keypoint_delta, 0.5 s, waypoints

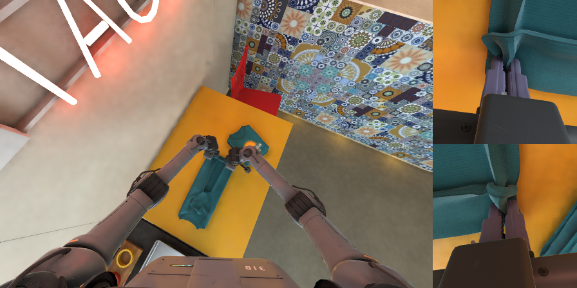R 91 949 183, 0 100 0, 45 0 90, 8. L -30 949 243, 0 100 0, -45 0 -89, 7. Base. Camera 1766, 0 95 32, 100 0 0

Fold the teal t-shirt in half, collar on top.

R499496496503500507499500499 L497495497504500506500500498 B500500500
